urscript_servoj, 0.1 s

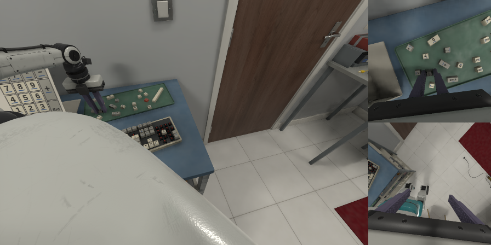R joints 160 40 -116 100 -36 106 -125, 314 -200 1265, 0 0 -100, 0 -100 0, 128. L joints 84 107 -99 86 93 -75 29, 241 671 866, 0 0 -100, 78 -62 0, 25. Torso joints 371. Base. Head 41 49. Camera 129 52 1337, 50 44 -75, 66 -75 0
servoj([2.8001, 0.6988, -2.0219, 1.7425, -0.6283, 1.8442, -2.1816]) # right
rq_move(0) # right
servoj([1.4675, 1.8689, -1.7305, 1.4951, 1.6209, -1.3108, 0.5137]) # left
rq_move(205) # left
set_torso([0.371])
set_base([0.000, 0.000, 0.0000])
set_head([0.7197, 0.8495])

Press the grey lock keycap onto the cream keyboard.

servoj([1.4670, 1.8719, -1.7314, 1.4989, 1.6191, -1.3070, 0.5151]) # left
rq_move(237) # left
